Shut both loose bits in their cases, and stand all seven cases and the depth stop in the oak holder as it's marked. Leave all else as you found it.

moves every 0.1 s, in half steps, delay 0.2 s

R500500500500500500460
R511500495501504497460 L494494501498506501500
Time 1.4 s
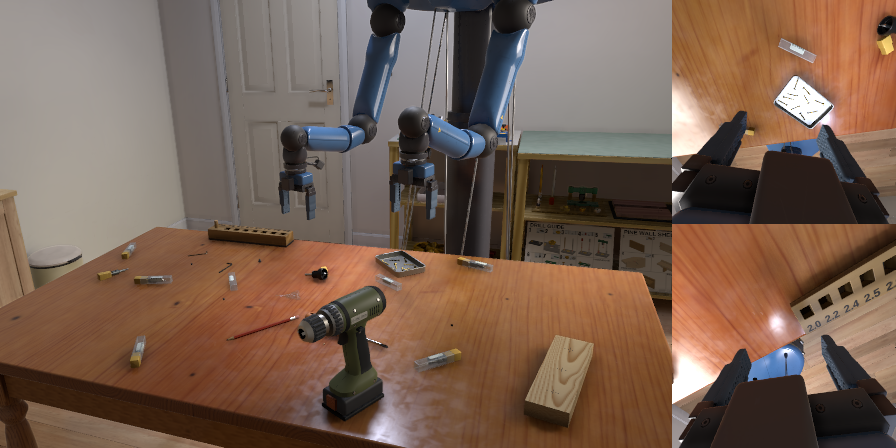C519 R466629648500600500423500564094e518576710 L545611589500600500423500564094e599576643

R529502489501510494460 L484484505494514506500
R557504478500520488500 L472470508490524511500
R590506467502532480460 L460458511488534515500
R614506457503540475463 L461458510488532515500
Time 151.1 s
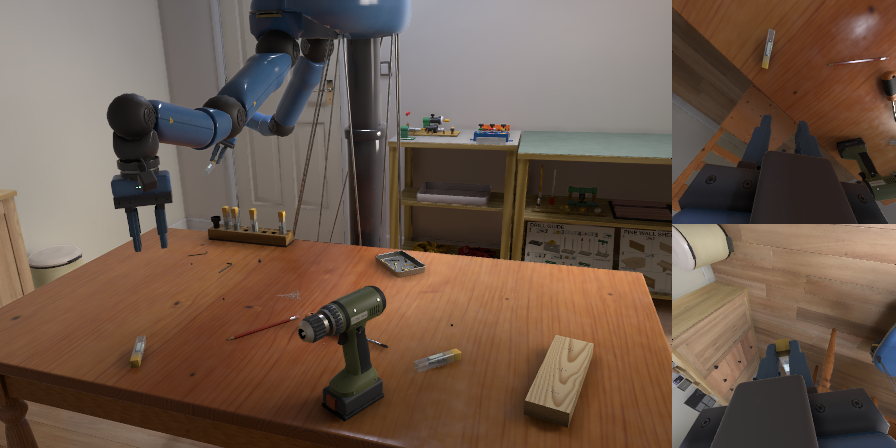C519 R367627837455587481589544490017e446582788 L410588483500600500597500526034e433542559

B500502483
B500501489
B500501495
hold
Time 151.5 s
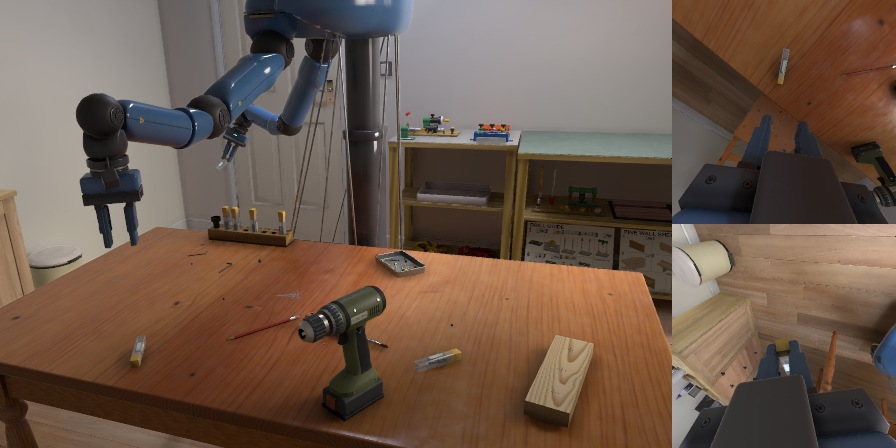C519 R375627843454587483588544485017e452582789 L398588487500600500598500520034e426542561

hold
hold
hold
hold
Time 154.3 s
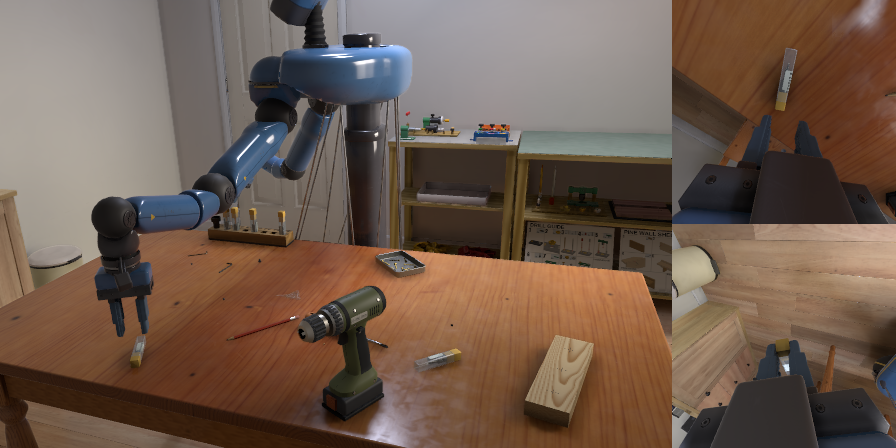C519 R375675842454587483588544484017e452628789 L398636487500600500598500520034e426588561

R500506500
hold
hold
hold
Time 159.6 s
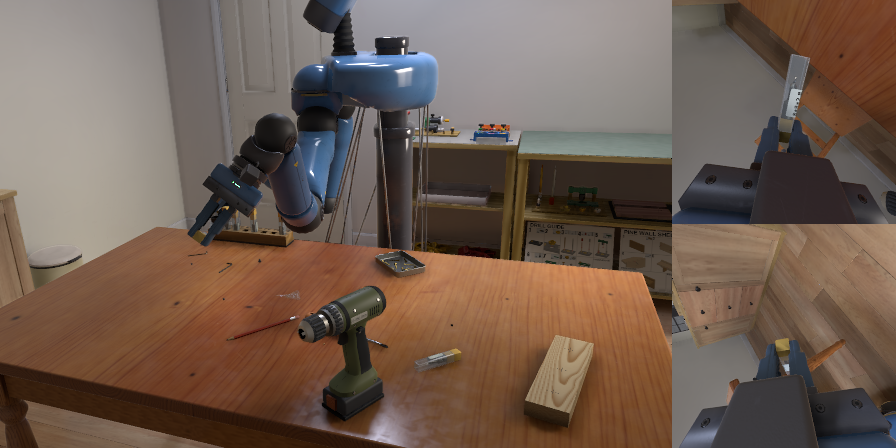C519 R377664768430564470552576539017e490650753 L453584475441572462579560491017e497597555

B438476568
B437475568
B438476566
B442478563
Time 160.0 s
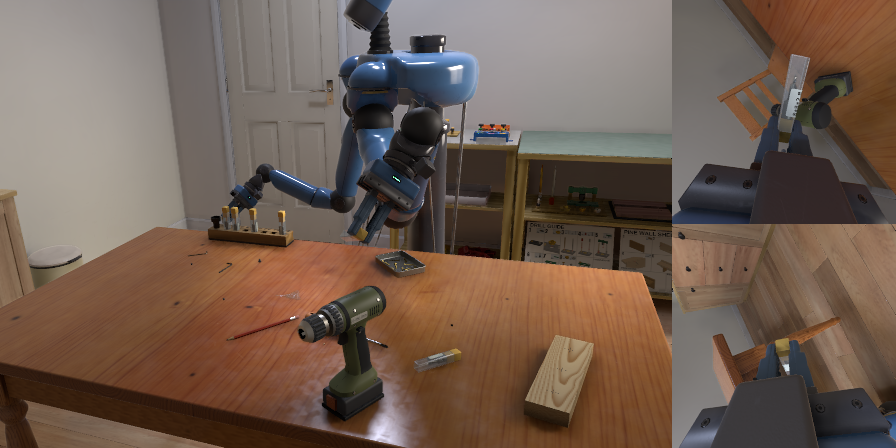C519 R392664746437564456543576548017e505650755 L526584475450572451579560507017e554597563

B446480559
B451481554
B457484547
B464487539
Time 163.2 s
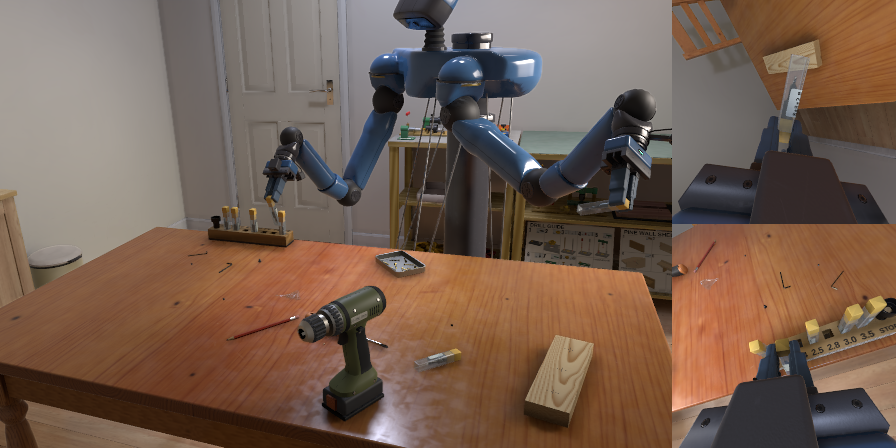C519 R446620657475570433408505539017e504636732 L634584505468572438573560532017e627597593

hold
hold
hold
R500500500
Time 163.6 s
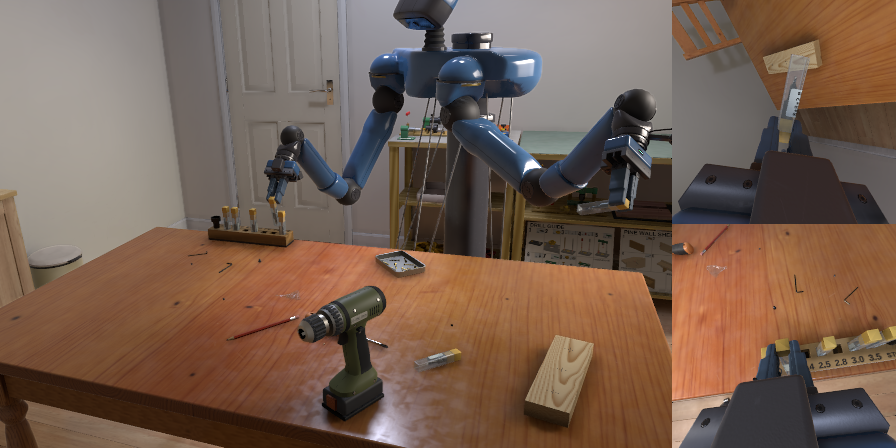C519 R447619654476571433406500533017e504635730 L634583505468572438573560531017e627597593

hold
R498500501
R498500501
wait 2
R499504498486500504500
R497506495473500510500
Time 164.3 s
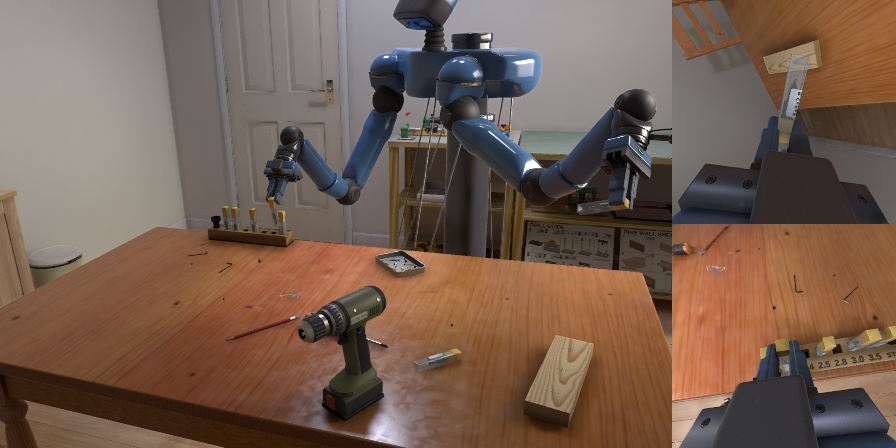C519 R447620654476571433406500533017e504635730 L634583505468571438573560531017e627597593

R497506495467500511500
R496504498469498510500
R497508499481500507500
R500512500
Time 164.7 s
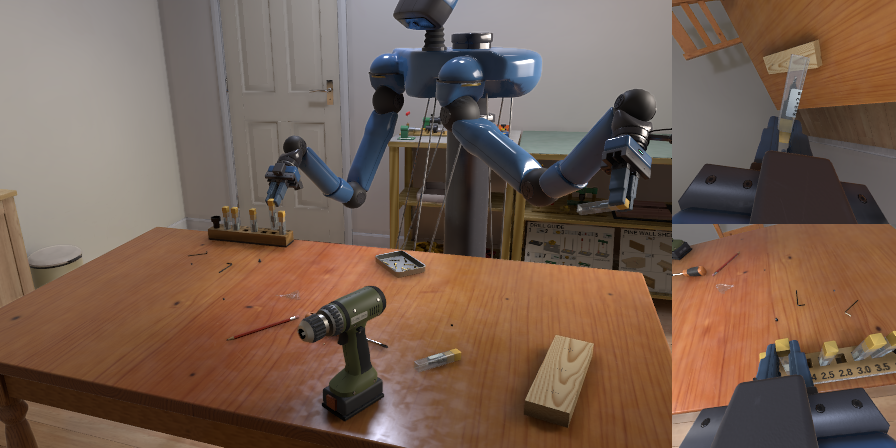C519 R446621653472553420405500533017e511641739 L634583505468571438573560531017e627597593

R500516500498500501500
R500518500
R500512500
hold
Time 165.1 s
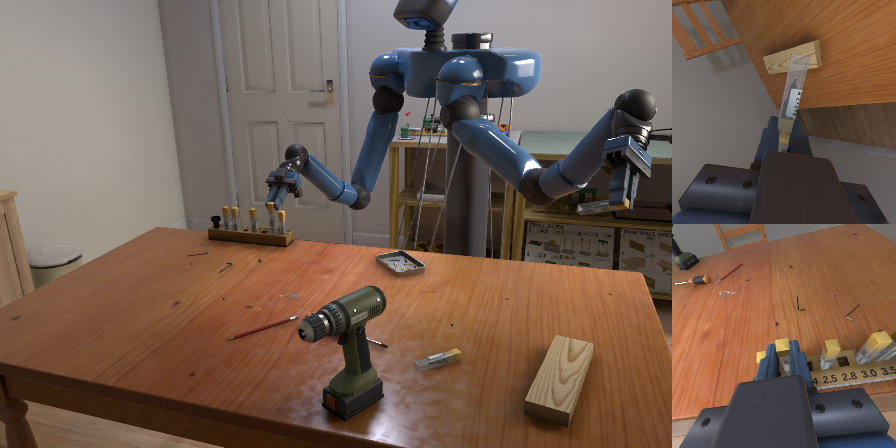C519 R446625653471550418406500533017e514643741 L634583505468572438573560531017e627597593

hold
hold
R498512501
R498522501
R501522502
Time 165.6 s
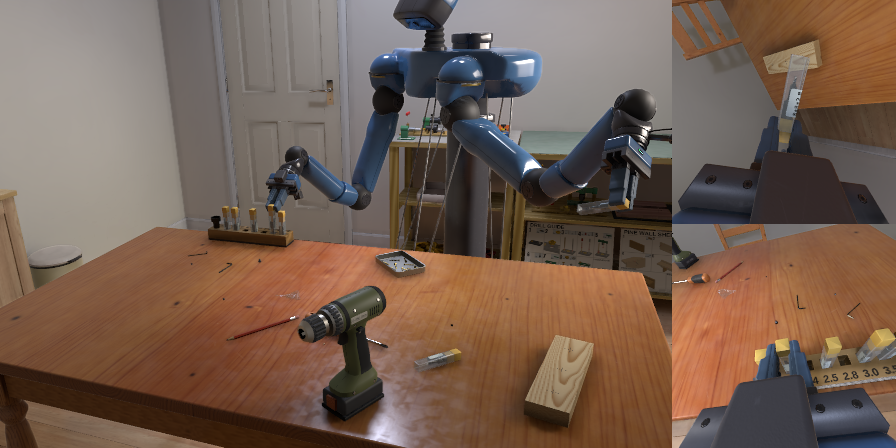C519 R446625653471550418406500533017e514643742 L634583505468572438573560531017e627597593

R501514502500500500510
R500506500500500500505
hold
hold
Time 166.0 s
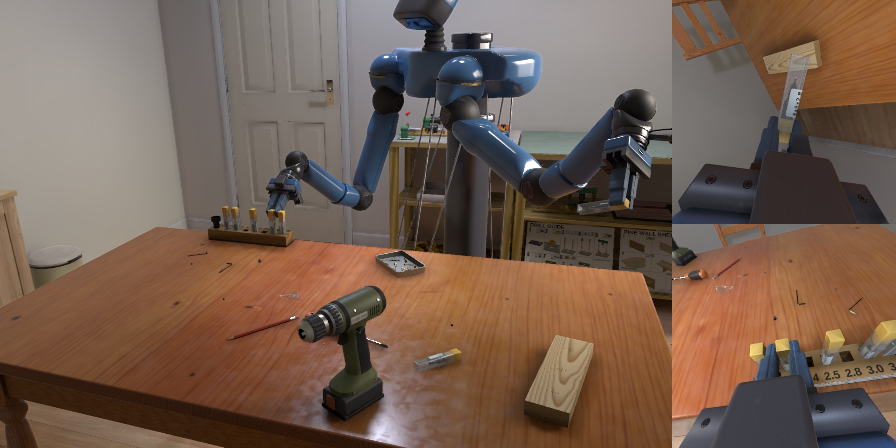C519 R446629653472550418406500533017e516644743 L634583505468571438573560531017e627597593

hold
hold
R502498503 L497500499
R504490514 L483498496
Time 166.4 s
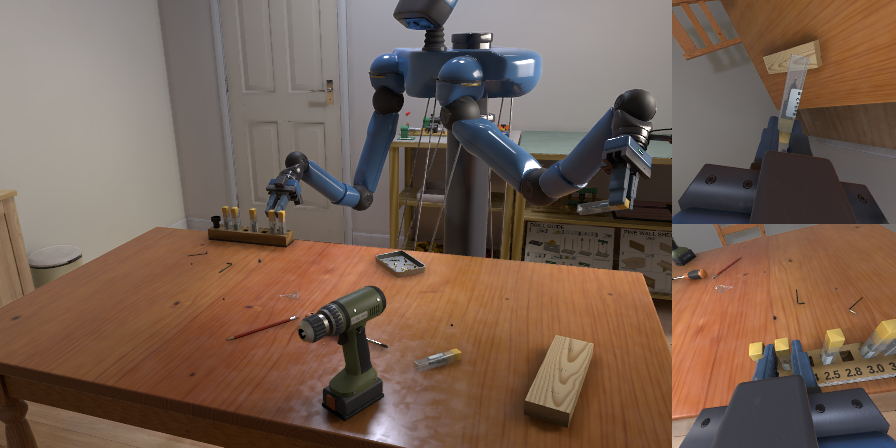C519 R446630653471550418406500533022e516644743 L634583505468572438573560531017e627597593

R510482527 L464498492498498501500
R514478541 L432500486
R516482551500502496500 L401500482498496501500
R514506560493510485500 L383502483498498501500
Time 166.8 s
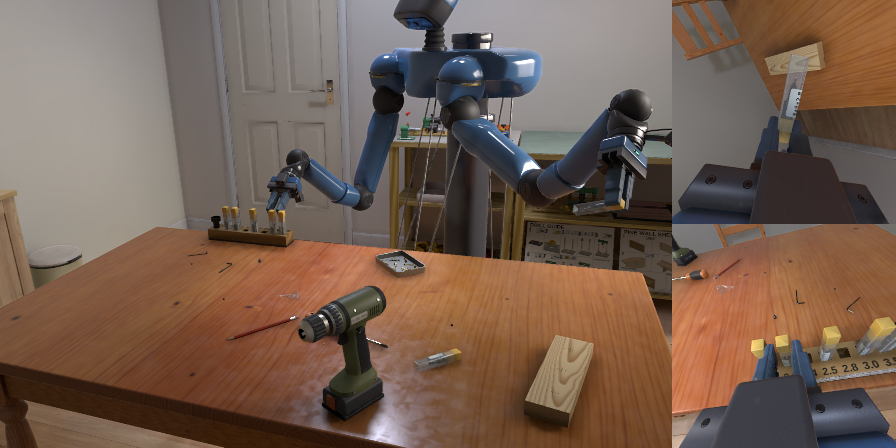C519 R448627657471550418406500533022e517645745 L628583504468571437573561532017e622599591

R511536566486518471500 L375502489497500499500
R507570571481526458500 L372504495
R505594575476532451500 L373504501499502498500
R503608576474536448500 L373506509499504498500
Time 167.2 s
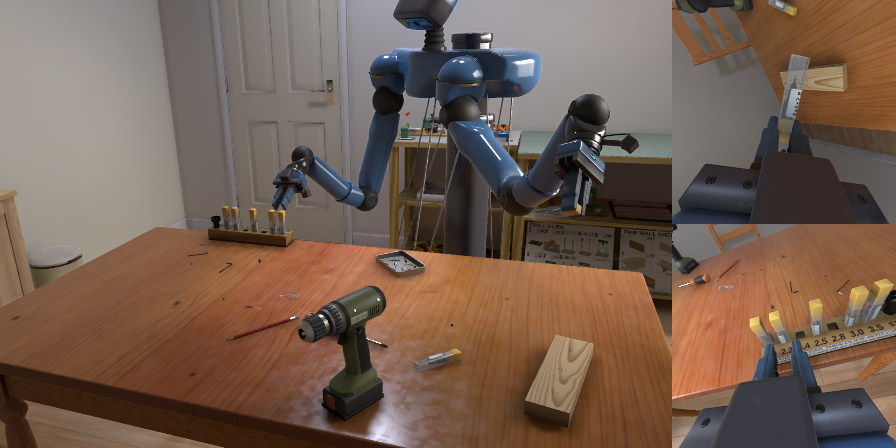C519 R450631671471549418411517542022e526649755 L602584500469570436572561532017e606604588

R503608576475536445500 L374506513501506497500
R503608576475536445500 L374508518502506496500
R502604574476536447500 L375508522502506496500
R500596568477532453500 L374510529500506496500
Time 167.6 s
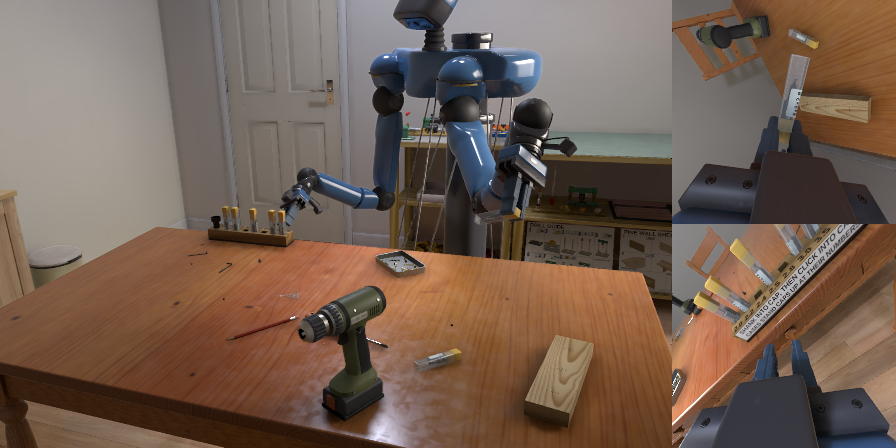C519 R451654688468546417440558555022e543651764 L574586502468571437575560529017e589607588

R501582558482528460500 L378510534499508494500
R502558541488520470500 L379510540500508493500
R502534525494512483500 L381508544503508493500
R500516512497506492500 L382510548503510493500
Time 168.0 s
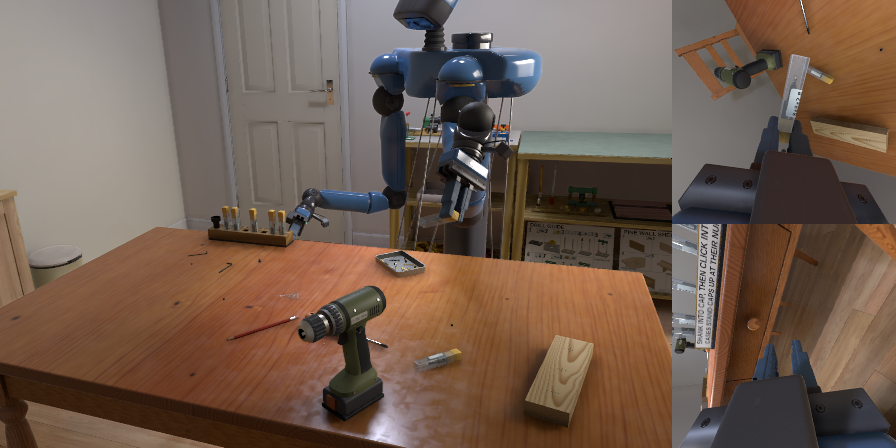C519 R451674702465544418477581553022e550651766 L547588508468572439579556526017e572610592

L385510553500510493500
L388510558499510491500
L390508562499510491500
L392508565499510491500
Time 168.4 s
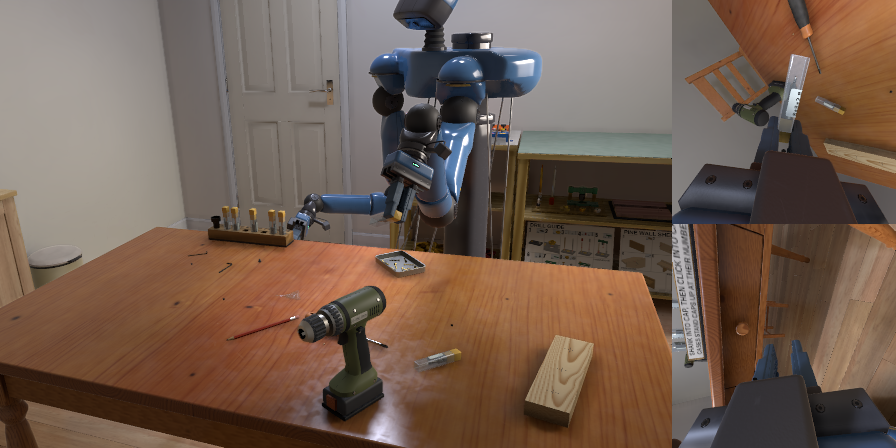C519 R451677704464544418484584552022e551651766 L520590519468575441583551521017e556611598

L393508570499510491500
L396508575497510492500
L400508577497510492500
L402508580497510492500
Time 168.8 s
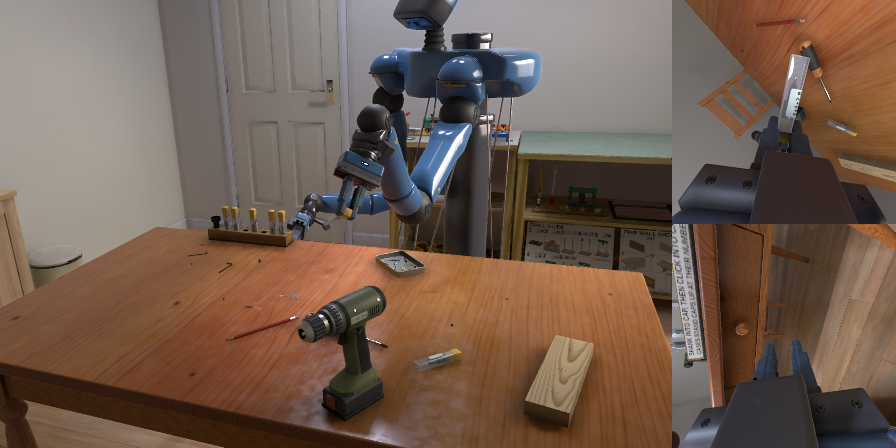C519 R451677704464545418484583553022e551651766 L496592533469576443588546514017e542611607

L404506584497510492500
L409506588497510492500
L414506592496510490500
L416506595495512492500
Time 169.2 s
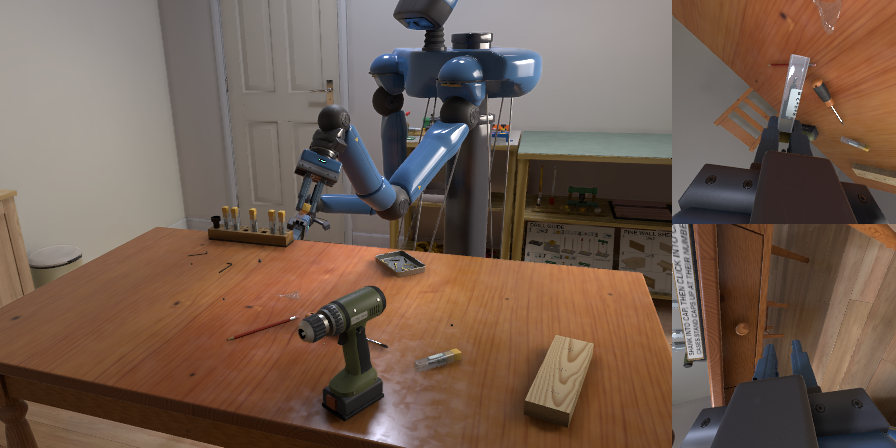C519 R451677704464545418484583553022e551651766 L474594551470577444591540506017e529610619

L420504598495512492500
L424504602495510492500
L428504604495510492500
L433504608494512490500
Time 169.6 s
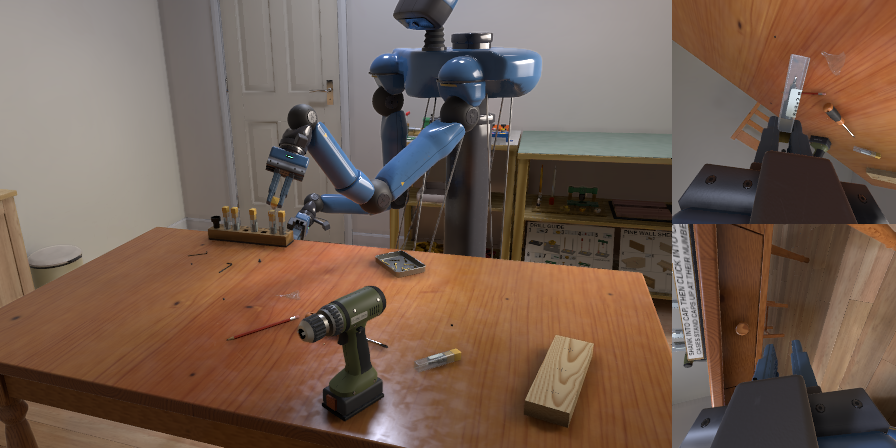C519 R451677704464545418484583553022e551651766 L456596572471577443594533497017e519609633

L437504610494512490500
L442504612494510490500
L447504616494510490500
L454504619494510490500
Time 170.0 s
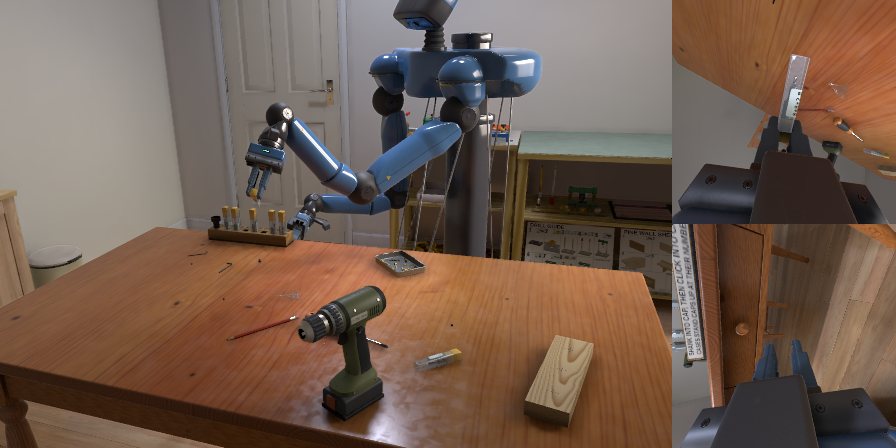C519 R451677704464545418484583553022e551651766 L441597596472576442596525488017e512606648

L459504620492510491500
L467502620492510491500
L470502622491510489500
L478502623491510489500
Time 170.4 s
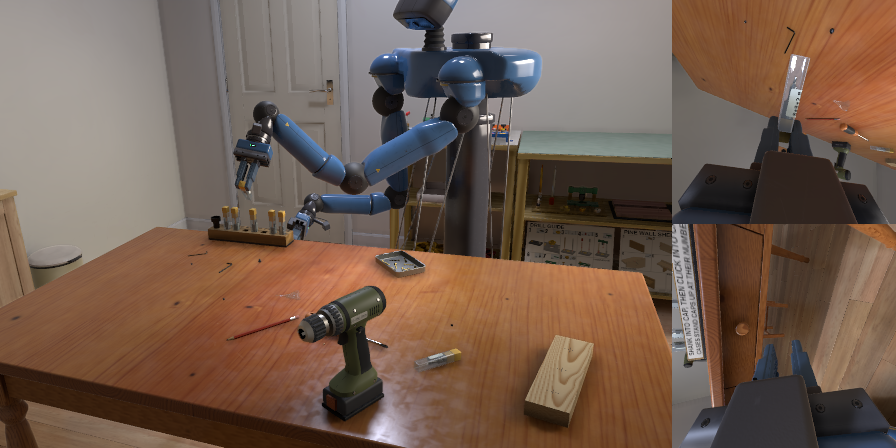C519 R451677704464545418484583553022e551651766 L430598622474575439596517479017e508603664

L484502626491510489500
L493508625491510489500
L500518616492508491500
L502544591493506493500
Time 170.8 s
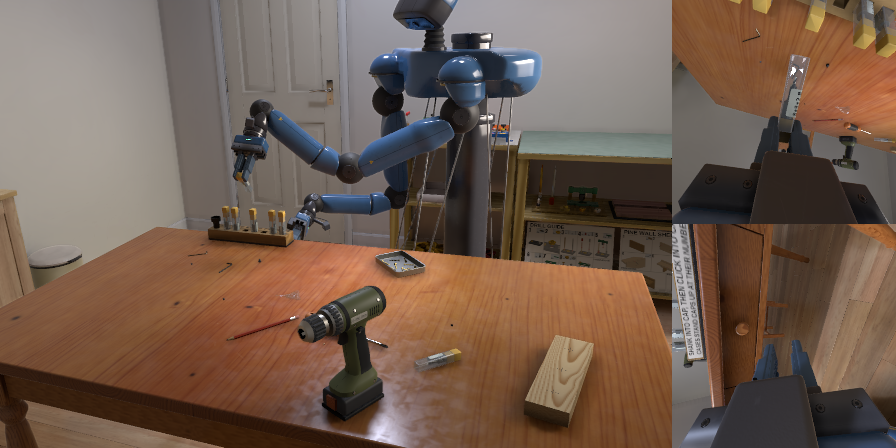C519 R451677704464545418484583553022e551651766 L426599650476573436596507471017e507599680

L503572562494504494500
L503588531
L502588511
L500566500
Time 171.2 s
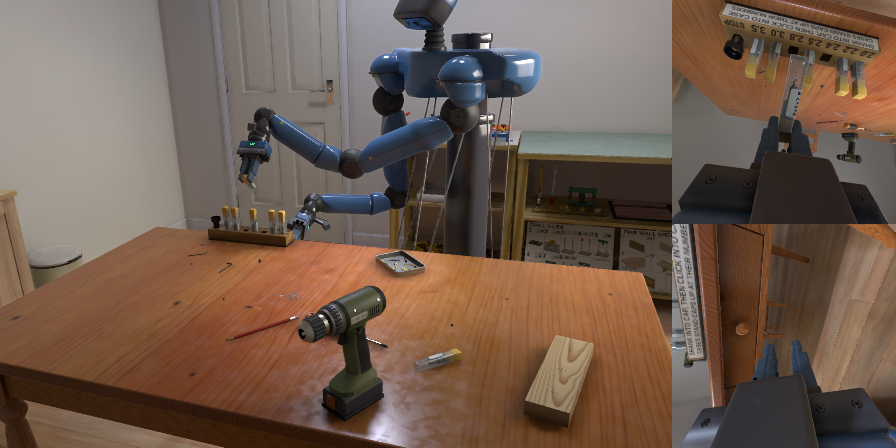C519 R451677704464545418484583553022e551651766 L426611668477570433594500467017e511603688

L502540499
L502516499
hold
hold
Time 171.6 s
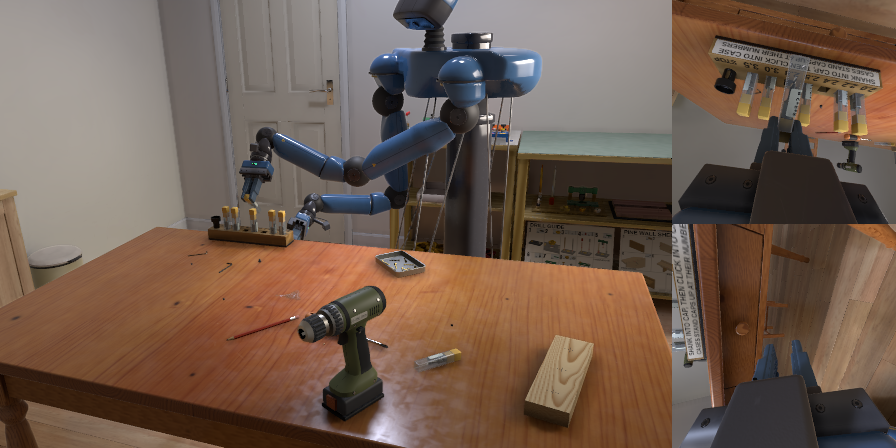C519 R451677704464545418484583553022e551651766 L426623668477571433594500467017e513607687

L500498500
hold
L498498501
hold
L500498500
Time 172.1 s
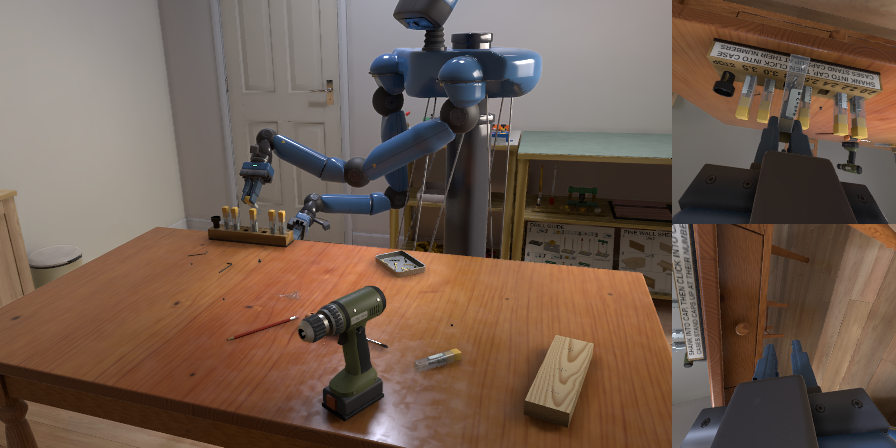C519 R451677704464545418484583553022e551651766 L426623668477571433594500467017e513607687

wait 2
L501498497492500503500
L500496496483500506500
L497494492469500510500
L496492490457500515500
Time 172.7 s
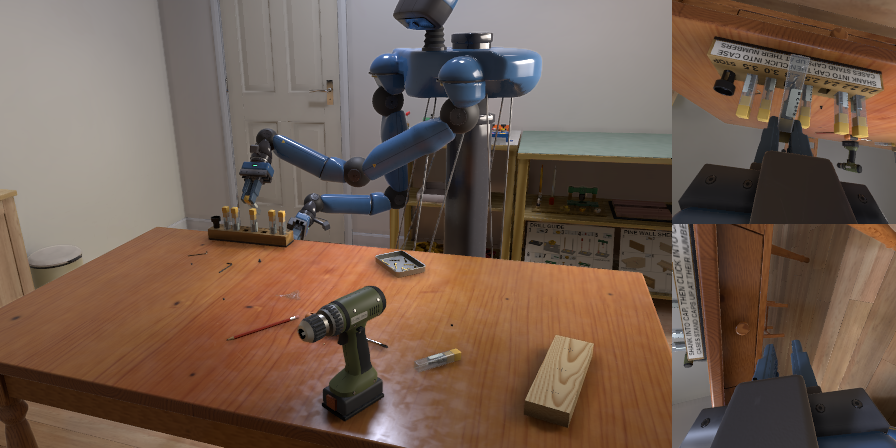C519 R451677704464545418484583553022e551651766 L426623668476567430594500467017e514608688

L499490491448500519500
L499488491444500521500
L499488491444500521500
L497488492448500519500
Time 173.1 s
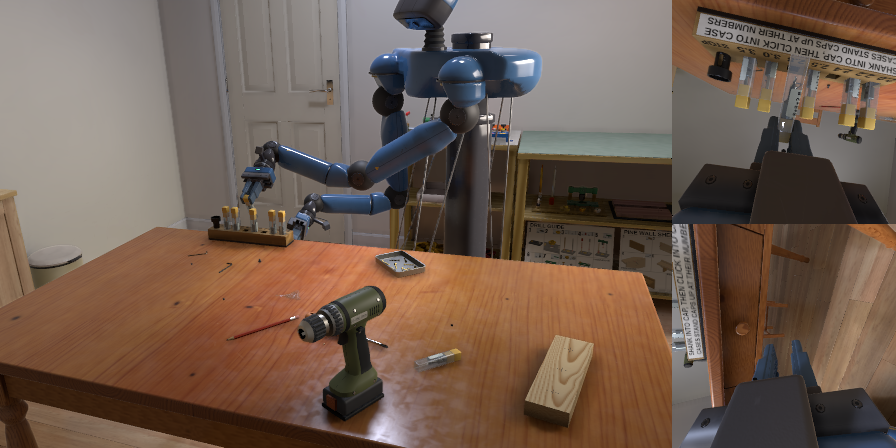C519 R451677704464545418484583553022e551651766 L425621666470537412595500467017e518612692

L494492483461502513500
L491496470476502508500
L491504470490500504500
L493510478
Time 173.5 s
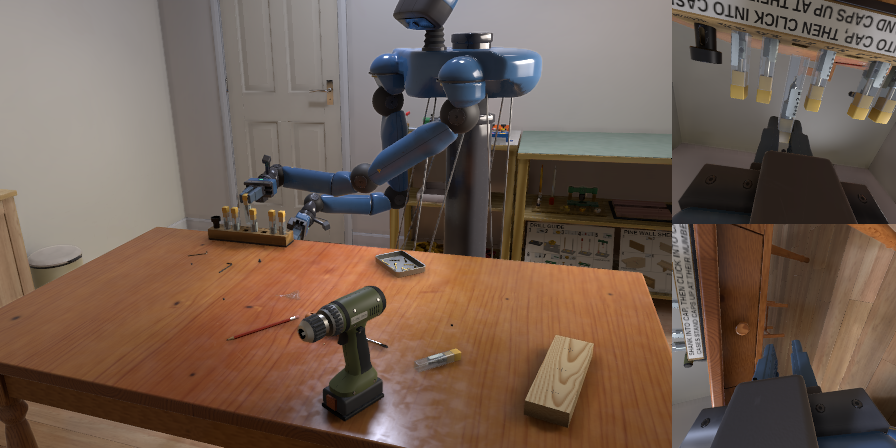C519 R451677704464545418484583553022e551651766 L424619662467502406594499467017e519614691

L497510488
L501512497
L500516500
L500518500
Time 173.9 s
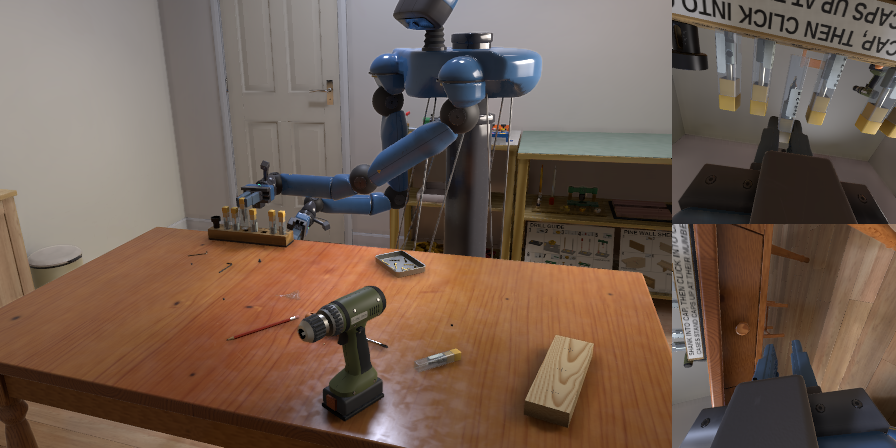C519 R451677704464545418484583553022e551651766 L423621658467500406594500467017e518613689

L500512500
L500504500
hold
hold
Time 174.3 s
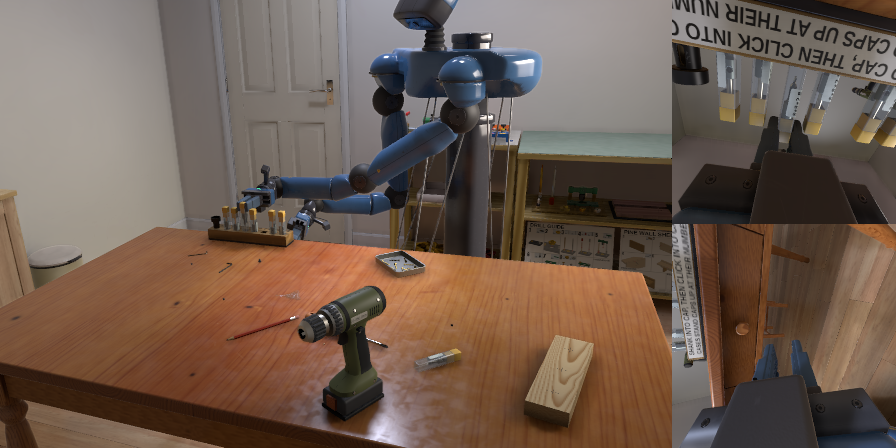C519 R451677704464545418484583553022e551651766 L423624658467500406594500467017e518613689

L501512502
L501524502
L500520500498500501500
L500512500498500501510
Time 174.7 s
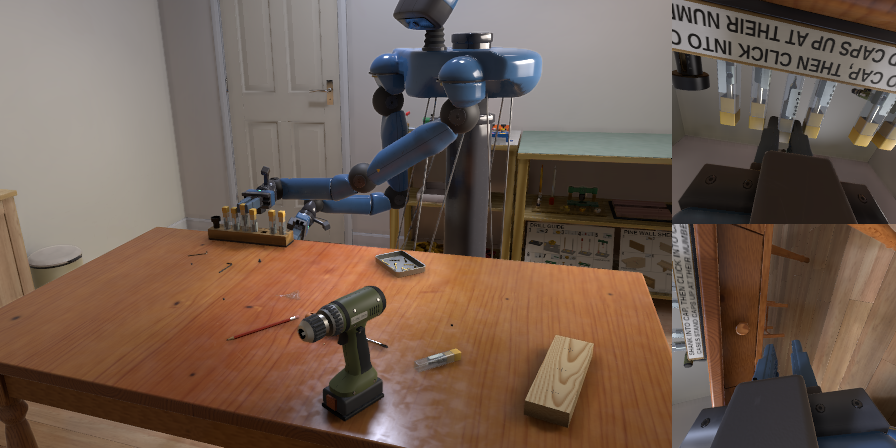C519 R451677704464545418484583553022e551651766 L423627659467500406594500467017e517612690

L500506500500500500505
hold
hold
hold
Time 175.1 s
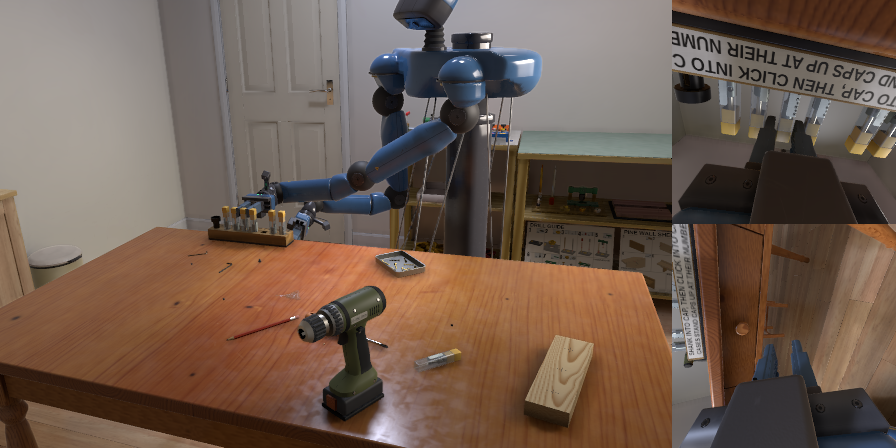C519 R451677704464545418484583553022e551651766 L423629659467499406594500467027e516610690

hold
L501498502
L506494513
L511488529
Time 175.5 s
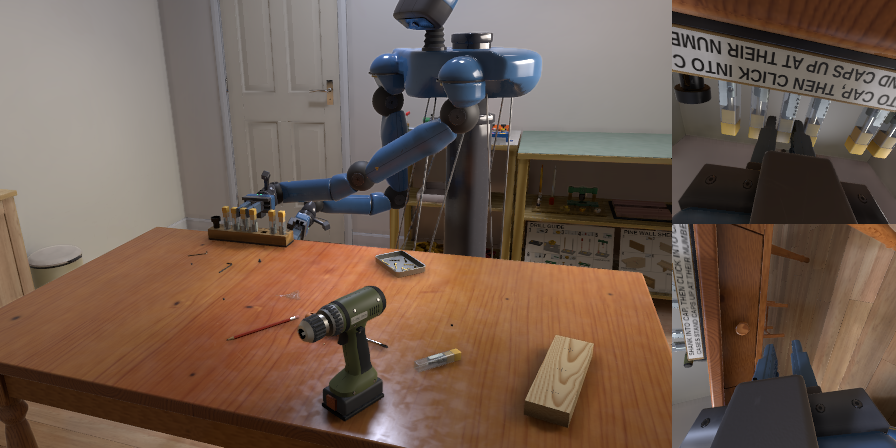C519 R451677704464545418484583553022e551651766 L423629659467499406594500467022e516611690

L514482541501498502500
L518476543501498506500
L515460524506498520500
L511444491508498535500
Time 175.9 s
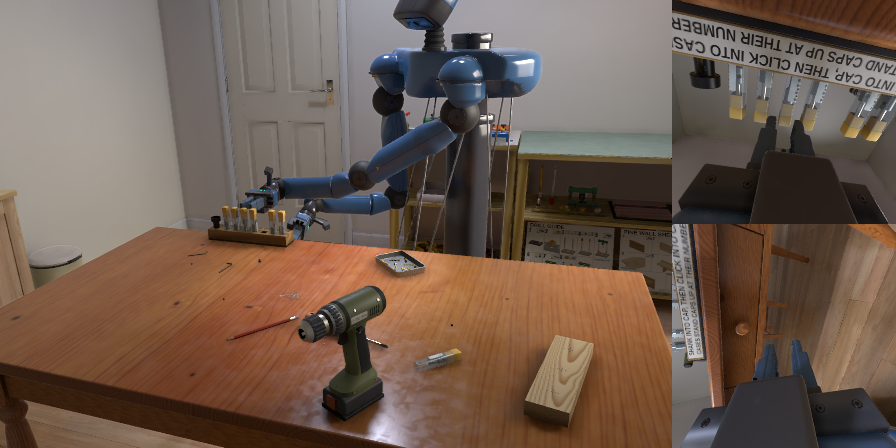C519 R451677704464545418484583553022e551651766 L426625667468499405595502468022e518611694

L506428449512496554500
L504424415516492568512
L503424396521490574500
L506430390521490574500
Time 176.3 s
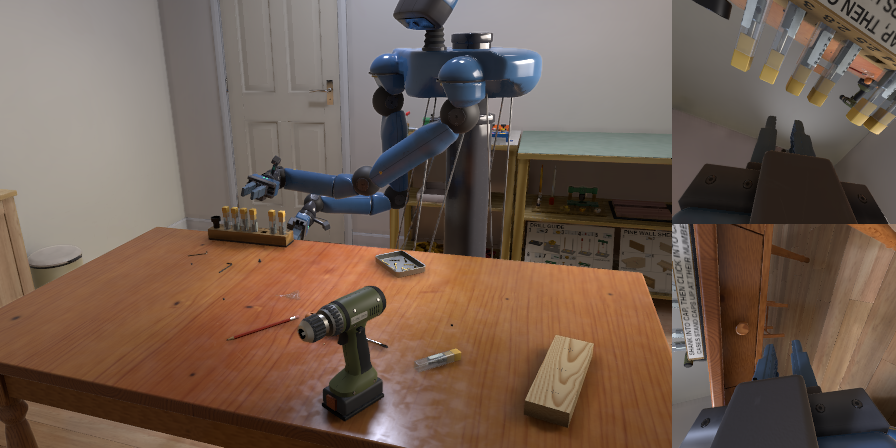C519 R451677704464545418484583553022e551651766 L427611657472496404587540473022e520616689

L512438387520490573500
L515444384520488573500
L522452380520486573500
L525460378521486572500
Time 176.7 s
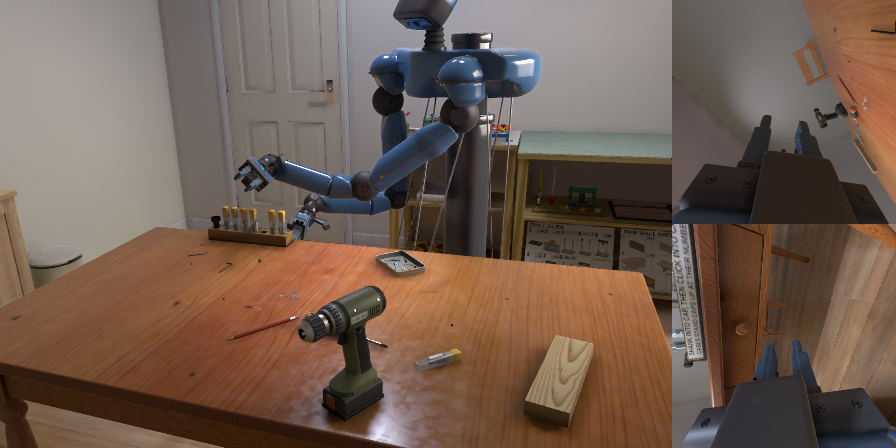C519 R451677704464545418484583553022e551651766 L430597632482498402552584489034e517616678

L530470378523484571500
L534478377524482568500
L541486377523478566500
L544492378523476566500
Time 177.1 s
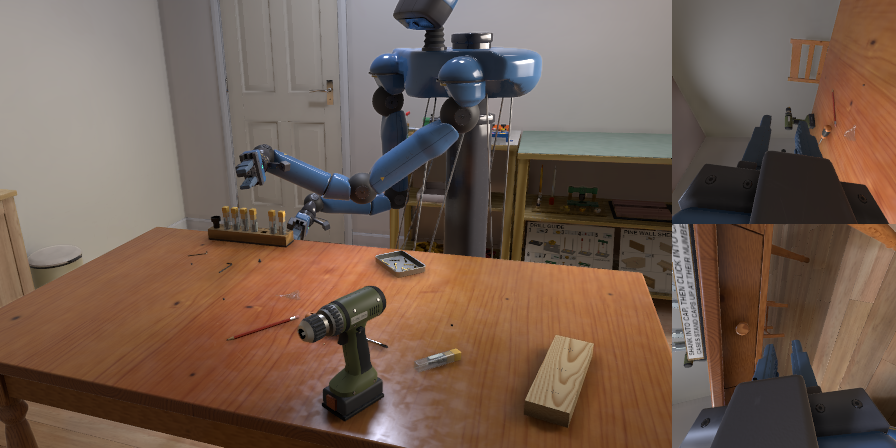C519 R451677704464545418484583553022e551651766 L436590605493508401501600508034e515614665

L548500380523476566500
L553508382523474566500
L557512384524470565500
L561514386524468565500
